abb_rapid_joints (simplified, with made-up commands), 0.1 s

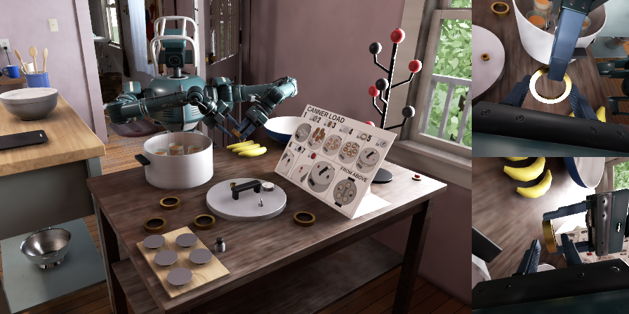R joints 96 11 -80 87 106 -58 -105, 439 161 168, -1 70 -71, 0 71 70, 38. L joints 113 65 -104 103 -42 69 121, 439 193 148, 0 -71 -71, -100 0 0, 67. Torso joints 241. Base. Camera 1794 -206 638, -89 25 -39, 27 96 0
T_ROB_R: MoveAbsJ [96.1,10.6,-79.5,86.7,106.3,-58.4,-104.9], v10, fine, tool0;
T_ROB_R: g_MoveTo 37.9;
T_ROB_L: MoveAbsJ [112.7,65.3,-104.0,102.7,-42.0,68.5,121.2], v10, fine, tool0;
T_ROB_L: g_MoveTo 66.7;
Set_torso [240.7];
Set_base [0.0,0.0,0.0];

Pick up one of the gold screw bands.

T_ROB_R: MoveAbsJ [96.2,10.6,-79.6,87.0,106.2,-58.3,-104.6], v20, fine, tool0;
T_ROB_R: g_MoveTo 6.9;
T_ROB_L: g_MoveTo 57.3;
Set_base [-0.1,0.2,0.0];
